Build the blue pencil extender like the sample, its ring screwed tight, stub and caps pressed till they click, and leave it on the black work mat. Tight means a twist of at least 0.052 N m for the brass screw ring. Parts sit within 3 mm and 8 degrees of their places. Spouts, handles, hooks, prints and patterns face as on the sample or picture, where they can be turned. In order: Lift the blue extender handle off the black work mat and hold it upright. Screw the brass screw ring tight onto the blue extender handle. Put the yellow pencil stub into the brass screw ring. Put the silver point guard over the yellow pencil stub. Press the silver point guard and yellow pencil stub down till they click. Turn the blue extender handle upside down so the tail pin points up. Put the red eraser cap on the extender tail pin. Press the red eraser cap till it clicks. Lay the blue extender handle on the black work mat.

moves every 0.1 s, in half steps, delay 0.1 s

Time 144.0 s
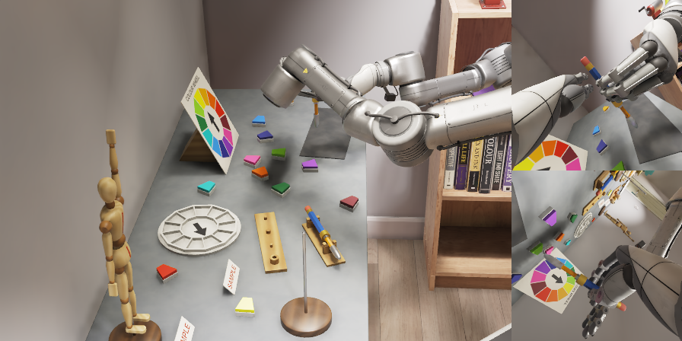C531 R529707688408506539461506408008t516535634i526559635m506559635r488558631e659718728 L515714684507587549490550414040t530396601i529345604m504334610r481344605e564680572

R500500500485528473500t499523492 L482498421e491504444
R502508509474542458500t499523492 L480500414e491502442
R506520522466552451500t499523492 L481498424
R510534538461556452500t499523492 L489500443
R513544551456556457500t499523492 L494498467
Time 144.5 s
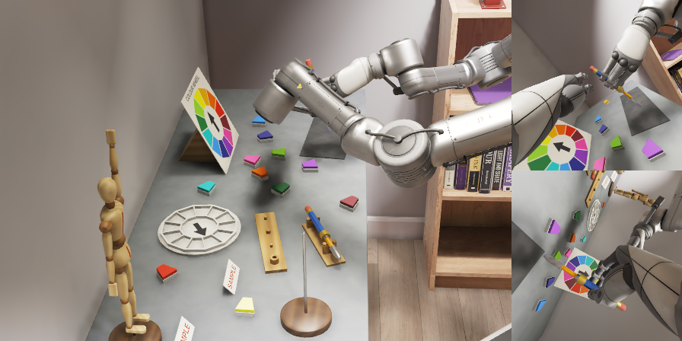C531 R530714694438547563431505428008t516535634i526559635m506559635r488558631e646716724 L510714665506586550490550414040t530396601i529345604m504334610r481344605e562682556

R515552560450556463500t499523492
R516560564448556469500t499523491m500496498
R517562567447556473500t499523491
R515562566444556478500t499523492
R516562564442556486500t499523492
